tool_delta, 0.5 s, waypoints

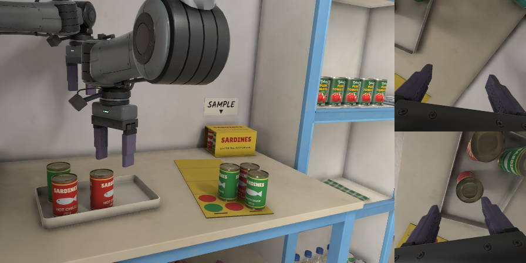R -174 231 712, 0 100 1, -86 0 52, 72. L -335 109 966, 0 100 0, -73 0 68, 94. Base. Camera 361, 1 22 98, 100 -6 0

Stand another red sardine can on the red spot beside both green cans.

R524521500500500500500 L500500500
